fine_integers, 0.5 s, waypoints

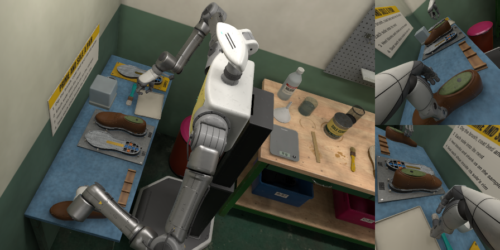R 394 -326 104, 0 0 -100, 76 64 0, 6, tips 17 34 122, 19 67 123, 7 47 80, -11 43 72. L 447 361 73, 0 0 -100, -29 96 0, 69, tips 12 -8 134, 25 -93 135, 6 -94 136, -11 -94 131. Base. Camera 231 931 1439, -7 -64 -76, -95 -18 24
39378,-32633,10370,13230,28475,-9,629,1700,3431,12213,1873,6701,12345,717,4658,7975,-1105,4342,7151,44695,36105,7272,-4579,31067,71,6867,1166,-827,13382,2464,-9277,13529,636,-9352,13556,-1103,-9414,13139,0,0,0

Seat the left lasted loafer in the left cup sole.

39379,-32649,10372,13233,28479,8,603,1747,3416,12215,1876,6624,12326,714,4670,7941,-1104,4342,7161,44697,36006,3252,-4582,31094,88,6888,1175,-847,13384,2474,-9203,13526,631,-9349,13555,-1102,-9438,13139,7,5,1
